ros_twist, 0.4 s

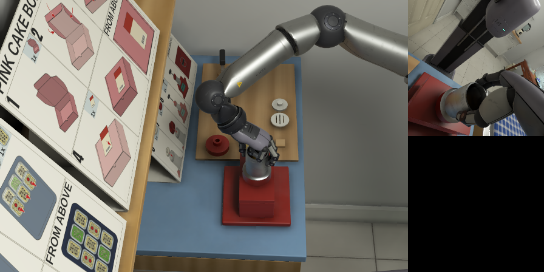R 487 -89 161, 0 -1 -100, -91 41 -1, 44, tips 14 10 105, 19 68 105, 4 67 105, -9 36 47. Base. Camera 615 860 1352, -1 -65 -76, -100 7 -4

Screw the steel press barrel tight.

twist: {linear: {x: 0.001, y: -0.001, z: 0.001}, angular: {x: 0.02, y: 0.01, z: -1.03}}
gripper: {position: 0.029}
thumb: {thumb_x: -0.003, thumb_y: 0.000, thumb_z: 0.000}
index: {index_x: 0.000, index_y: 0.000, index_z: 0.000}
middle: {middle_x: 0.000, middle_y: 0.000, middle_z: 0.000}
ring: {ring_x: 0.000, ring_y: 0.000, ring_z: 0.000}
cmd_vel: {linear: {x: 0.000, y: 0.000}, angular: {z: 0.000}}
